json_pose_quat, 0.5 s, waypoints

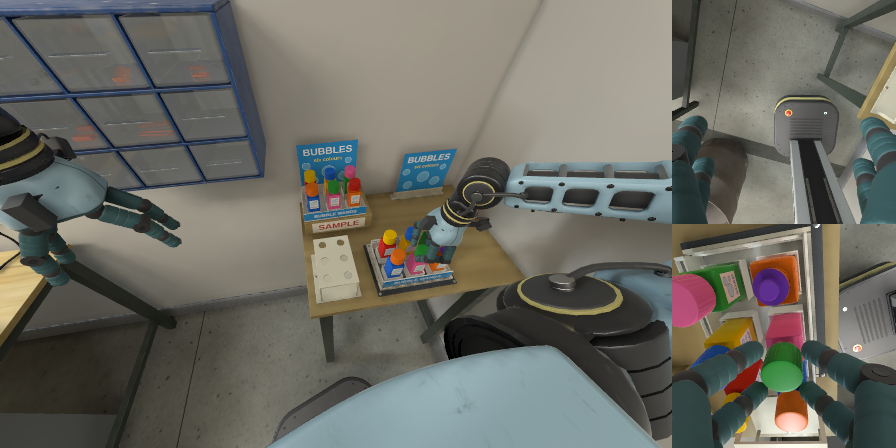R 298 -368 122, 12 9 -99, -90 43 -7, 28, tips 19 -23 131, 19 21 131, -19 20 131, -19 -21 131. L 422 153 316, 0 0 -100, 0 -100 0, 112, tips 19 66 131, 19 -66 131, -19 -66 131, -19 66 131. Base. Camera 122 -37 577, 58 -30 -76, -46 -89 0
{"right": {"position": [0.298, -0.368, 0.122], "rotation": [0.075, -0.536, 0.841, 0.006], "gripper": 0.028, "thumb": [0.019, -0.023, 0.131], "index": [0.019, 0.021, 0.131], "middle": [-0.019, 0.020, 0.131], "ring": [-0.019, -0.021, 0.131]}, "left": {"position": [0.422, 0.153, 0.316], "rotation": [0.001, -1.000, 0.000, 0.001], "gripper": 0.112, "thumb": [0.019, 0.066, 0.131], "index": [0.019, -0.066, 0.131], "middle": [-0.019, -0.066, 0.131], "ring": [-0.019, 0.066, 0.131]}, "base": [0.000, 0.000, 0.000]}

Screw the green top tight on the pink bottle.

{"right": {"position": [0.298, -0.369, 0.122], "rotation": [0.004, -0.559, 0.829, 0.002], "gripper": 0.027, "thumb": [0.019, -0.022, 0.131], "index": [0.019, 0.022, 0.131], "middle": [-0.019, 0.021, 0.131], "ring": [-0.019, -0.022, 0.131]}, "left": {"rotation": [0.000, -1.000, 0.000, 0.001]}}
